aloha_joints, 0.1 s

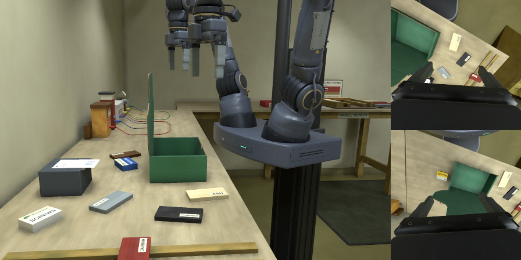R joints -27 10 7 96 -18 86 37, 363 -101 352, 0 0 -100, 0 100 0, 110. L joints -8 13 0 85 -20 85 11, 443 247 339, 0 0 -100, 0 100 0, 110. Torso joints 587. Base. Camera 823 922 351, -45 -87 -20, -89 46 1
[-0.143, 0.229, 0.002, 1.489, -0.348, 1.482, 0.187, 1.00, -0.476, 0.179, 0.116, 1.676, -0.310, 1.494, 0.648, 1.00, 0.587, 0.000, 0.000, 0.000]

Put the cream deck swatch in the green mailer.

[-0.139, 0.231, 0.001, 1.504, -0.348, 1.465, 0.183, 1.00, -0.476, 0.180, 0.116, 1.675, -0.310, 1.494, 0.648, 1.00, 0.587, 0.000, 0.000, 0.000]
